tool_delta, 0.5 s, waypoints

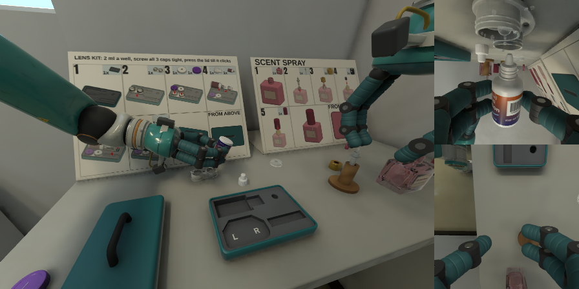R 228 86 181, 0 100 -1, -30 1 95, 32, tips 0 -25 145, 12 24 147, -12 24 147. L 3 150 283, 96 27 11, -11 0 99, 26, tips 0 22 145, 12 -21 146, -12 -21 146. Base. Head -14 26. Camera 216, 0 44 90, 100 0 0

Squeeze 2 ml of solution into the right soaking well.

R500500500500500500501t500499500i500500500m500500500 L500500500500500500486t500488495i500509497m500511496 E500499
